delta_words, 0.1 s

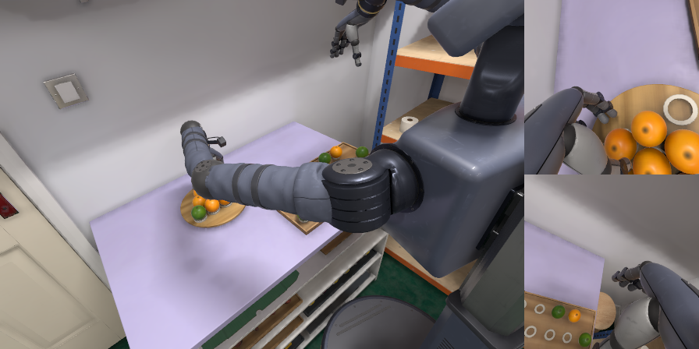R 219 254 845, 0 100 0, -38 0 92, 96, tips 15 -12 123, 21 106 124, 4 106 125, -13 107 122, -28 104 102. L -253 631 810, -14 94 -31, -36 -34 -87, 57, tips 15 -11 124, 24 -83 126, 6 -83 126, -10 -41 61, -21 -40 56. Base. Camera 706, -7 62 78, 99 11 0

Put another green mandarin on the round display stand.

R near 1 tipaway 0 L right 47 up 12 near 5 tipaway 2 ccw 1 tipright 1 open 4t500502500i500498500m500498500r500500502l500500502 B500500500
